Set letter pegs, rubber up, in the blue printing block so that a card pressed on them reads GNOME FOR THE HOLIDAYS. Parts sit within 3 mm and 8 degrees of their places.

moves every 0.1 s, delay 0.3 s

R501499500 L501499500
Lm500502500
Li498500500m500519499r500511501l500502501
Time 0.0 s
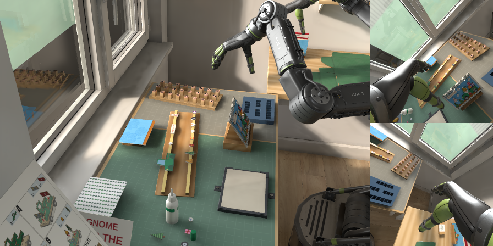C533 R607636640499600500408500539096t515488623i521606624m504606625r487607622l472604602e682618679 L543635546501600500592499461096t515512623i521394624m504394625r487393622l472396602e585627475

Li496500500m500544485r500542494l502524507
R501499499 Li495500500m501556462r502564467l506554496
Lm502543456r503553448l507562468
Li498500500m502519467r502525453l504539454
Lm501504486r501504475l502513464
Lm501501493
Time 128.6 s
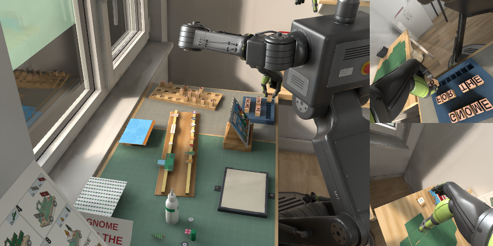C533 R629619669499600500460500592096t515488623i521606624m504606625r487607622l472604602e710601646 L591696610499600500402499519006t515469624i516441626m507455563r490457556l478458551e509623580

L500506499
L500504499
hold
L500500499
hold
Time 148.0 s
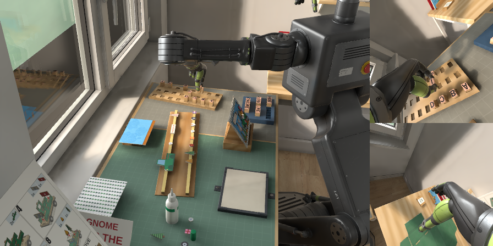C533 R629619669499600500460500592096t515488623i521606624m504606625r487607622l472604602e710601646 L518693624500600501464500407004t515467624i516438625m506456570r490460562l479460556e493616535

L555490482500531500500m500500497r500499497l500499498e501497515
L555493481500531500500e501498519
L555493481499531500500m500500497e502498526
L555495481499531499500m500499498r499499499l500499499e504498532
L554498481499530499500
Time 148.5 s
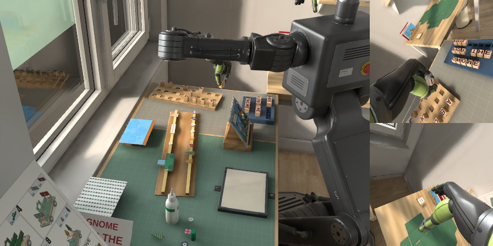C533 R629619669499600500460500592096t515488623i521606624m504606625r487607622l472604602e710602646 L543684616499600501424500435004t515467624i516438625m506456565r490460558l479460553e493613537

L555499481500530500500
L554502481500530500500t502490497r500499499l500499499
L550510482500529500500e518505550
L544517485500525499500e522510548
L527522490500515499500e516513532
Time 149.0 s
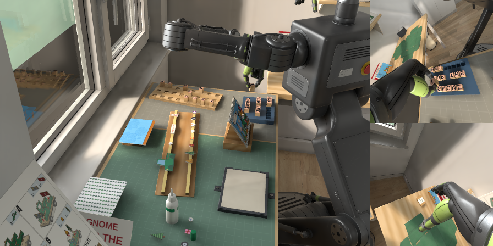C533 R629619669499600500460500592096t515488623i521606624m504606625r487607622l472604602e710602646 L573683606499600501401499488005t515467624i516438625m506455563r490459557l478459551e496612555

L510522495500505500500
L501512498500501500500
hold
hold
L500499500
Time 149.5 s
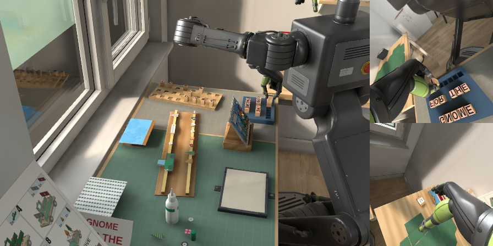C533 R629619669499600500460500592096t515488623i521606624m504606625r487607622l472604602e710601646 L589693601499600500402499518005t516467624i516438625m506455563r490458556l478458551e505617575

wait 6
L499500499
hold
hold
hold
hold
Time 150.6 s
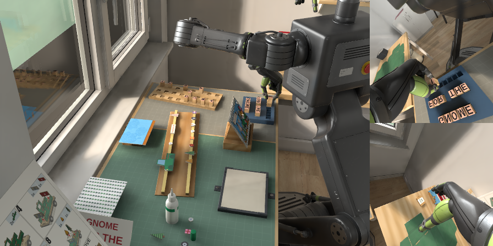C533 R629619669499600500460500592096t515488623i521606624m504606625r487607622l472604602e710601646 L589693601500600500402500518005t516467624i516438625m506455563r490458556l478458551e505618575

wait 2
L500501499501500499500
L500504499501501498500
L500509499
L500512499
L501512499
L500510499
L500509499
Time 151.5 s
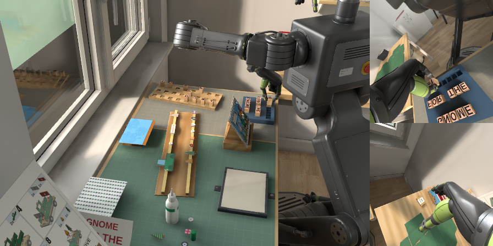C533 R629619669499600500460500592096t515488623i521606624m504606625r487607622l472604602e710601646 L588695601501600501402501519005t516467624i516438625m506455563r490458556l478458551e505620574

L500506499
L500503499
L500501499
hold
L500500499
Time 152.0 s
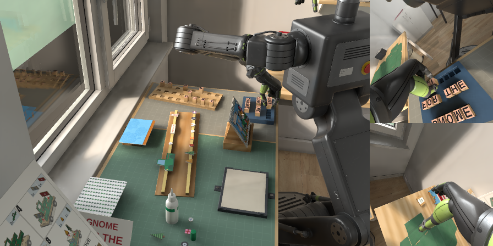C533 R629619669499600500460500592096t515488623i521606624m504606625r487607622l472604602e710601646 L589701601501600501402501519005t516467624i516438625m506455563r490458556l478458551e505623575

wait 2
Lt501492498i501507498r500499500
L500500499t500497499i500502499
L500498499t500501500i500499500r500501500
L500495499t500503500i500497500r500501500
L499485499t500504500i500497500
L496476499501498500500e495485493
L484472502501492500500t500503500m500501503r500501502l500501502e489481481
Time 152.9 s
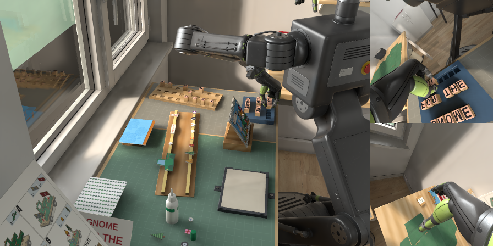C533 R629619669499600500460500592096t515488623i521606624m504606625r487607622l472604602e710601646 L589702601501600501402501519006t516467624i516437625m506455563r490458556l478458551e505624575

L470472505500485500500t500503500i500499500m500501507r500501506l500501503e482482466
L456478508499479500500i499499500m500502507l501502506e479488451
L446485510500474500500t499502500i499498500m500502504l500501504e481493444
L440490511500471500500m500500505r500500502e485495442
L440493511499471500500m500499504r500500502l500500502e491498449
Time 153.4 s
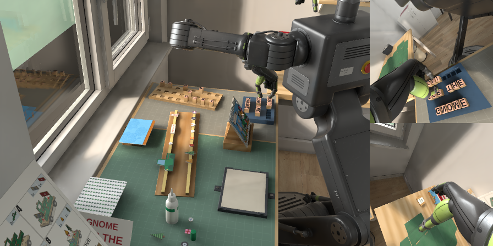C533 R629619669499600500460500592096t515488623i521606624m504606625r487607622l472604602e710601646 L582690602501600501400501507012t516472624i516434625m506456566r490459558l478459552e500616566

L441495511499471501500r500500502e495499456
L440497512500470501500t500501500r500500502e499500463
L441498512500471501500r500500502l500500501
L441500511500471500500r500500502l500500501
L441501512500471501500
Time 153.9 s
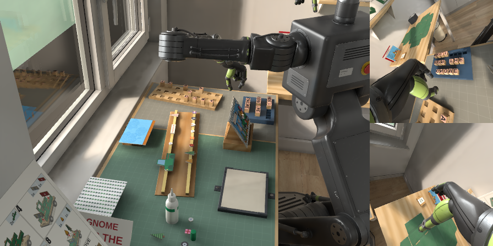C533 R629619669499600500460500592096t515488623i521606624m504606625r487607622l472604602e710601646 L550685608501600501410501456014t515474624i515432625m506457573r490460564l478460557e493614537

L441505511500471501500t500501500
L447512510500474500500l501501501
L454520509500477500500
L472523506500486501500
L490522502e498501508
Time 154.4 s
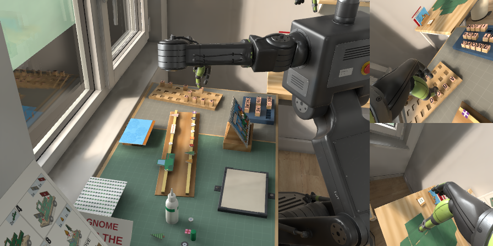C533 R629619669499600500460500592096t515488623i521606624m504606625r487607622l472604602e710602646 L517686614500600500448500415015t515474624i515432625m506457574r490460566l478460559e494615525

L500513500
L502502500501500501500
hold
hold
hold
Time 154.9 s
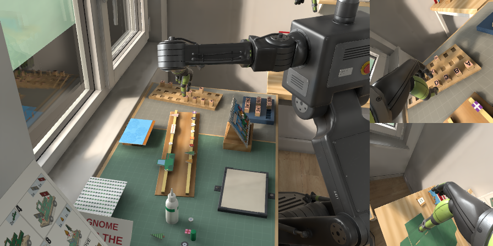C533 R629619669499600500460500592096t515488623i521606624m504606625r487607622l472604602e710601646 L503697617500600500468500405016t515475624i515432625m506457574r490460566l479461559e494617527

hold
L502499500
hold
hold
hold
hold
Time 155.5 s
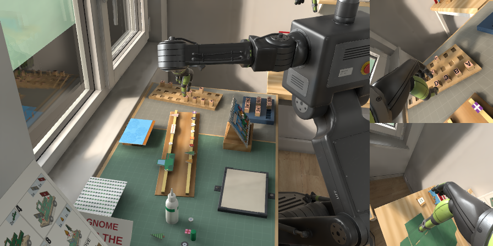C533 R629619669499600500460500592096t515488623i521606624m504606625r487607622l472604602e710601646 L504697617500600501468500405016t515475624i515432625m506457574r490460566l479461559e494617527

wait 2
L501502499
L501505499500501500500
L501509499
L501510500t500496500i500504500
L501509500
L501506500i500504500
Lt500497500i500504500
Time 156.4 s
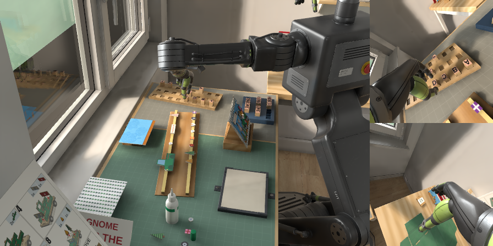C533 R629619669499600500460500592096t515488623i521606624m504606625r487607622l472604602e710601646 L504700617500600500467500406016t515475624i515432625m506457574r490460566l479461559e494618528

Lt500497500i500504500m500500501
Li500504500
Lt500497500i500505500
Lt500501500i500501500
Lt501496499i501504498m500500499r500500499
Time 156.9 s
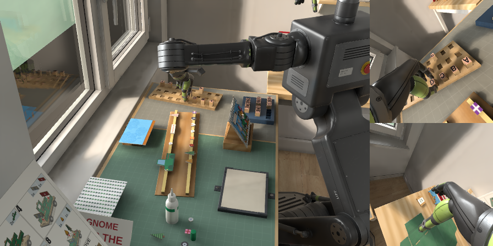C533 R629619669499600500460500592096t515488623i521606624m504606625r487607622l472604602e710601646 L504703617500600500467500406007t515470624i515438625m506457574r490460566l479461559e493619529

L501498499t501492498i501508497m500500497r500500497l500500498
L501490499t501489497i501510497l501500497
L502479499t501489497m500500497r500500497
L505471498500502500500m500500497r500500497l501499497
L512467497500505500500i502510497m500500497r500500497
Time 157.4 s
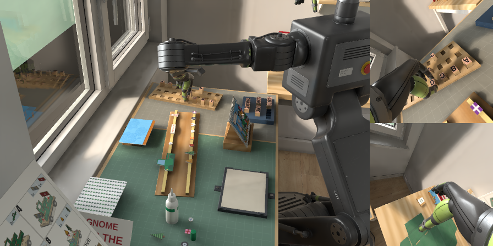C533 R629619669499600500460500592096t515488623i521606624m504606625r487607622l472604602e710601646 L504702617500600500467500406006t515469624i516440625m506457573r490460564l479461558e493619529

L527471493500513500500m500500497r500500497l500500498
L543477489499521500500m500500497r500500497l500500498
L552484486499525500500e500495502
L555488486500526500500m500500497r500499497l500499498e500495508
L557492485500527500500e499496512
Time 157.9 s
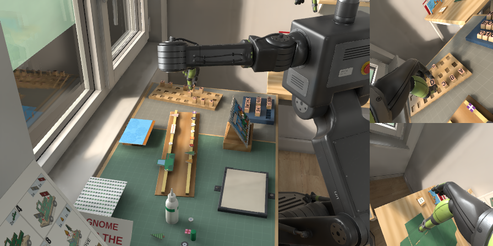C533 R629619669499600500460500592096t515488623i521606624m504606625r487607622l472604602e710601646 L510688615500600501458501409005t515468624i516440625m506456569r490460561l479460555e494616524

L558494484499528500500m500500497l500499498e499497520
L556494485500527500500e499497524
L557496485500527499500m500499498r499499499l500499499e500495531
L557497485500527499500e502496538
L557499485499528500500
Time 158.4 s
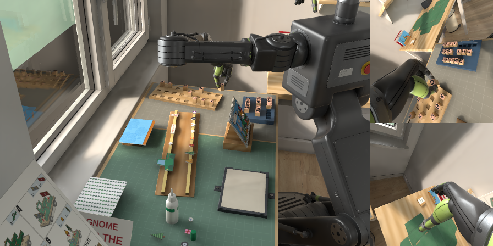C533 R629619669499600500460500592096t515488623i521606624m504606625r487607622l472604602e710602646 L543682607499600500417499445005t515468624i516440625m507456565r491459557l479459552e493614529

L556501485499527500500r500498499
L556504485500527499500
L550513486500524499500e517504554
L541520489500520500500
L525522493500512500500
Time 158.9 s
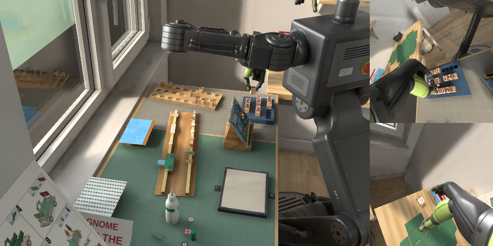C533 R629619669499600500460500592096t515488623i521606624m504606625r487607622l472604602e710601646 L574682599499600500400499494006t515468624i516440625m507455563r490457556l478458551e495612551

L509520497
L501512498501500499500
hold
hold
L500499499500500500500
